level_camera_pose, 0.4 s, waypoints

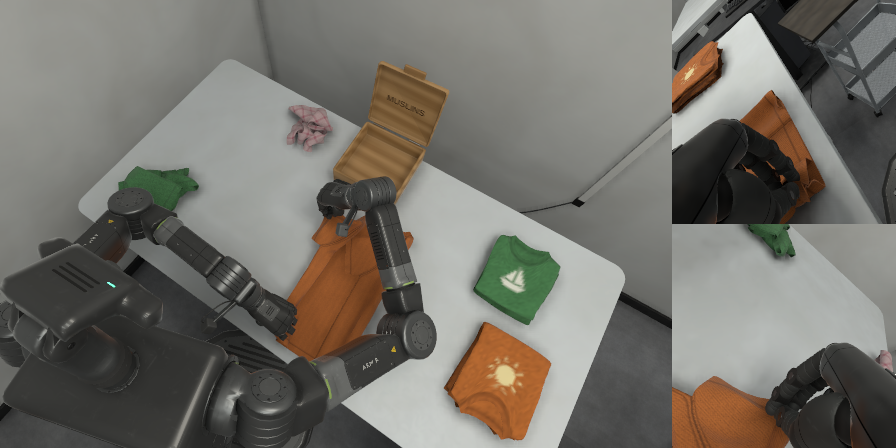R -19 984 465, 0 100 -1, -83 1 55, 0, tips 15 51 120, 24 52 125, 4 56 126, -13 49 121, -27 50 110. L -151 1023 177, 0 100 0, -84 0 55, 0, tips 19 -47 121, 23 -60 126, 5 -51 123, -12 -50 122, -28 -52 110. Base. Camera 1072, -1 91 41, 100 1 0
R495746366500600499417501555000t500500500i500500500m500500500r500500500l500500500 L462756294500600500416500555000t500500500i500500500m500500500r500500500l500500500 B500500500

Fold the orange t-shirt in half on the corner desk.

R490750369500600500417500555000t503518490i496486494m500489495 L460757295500600500416500555000t501478488i497520492m500504498
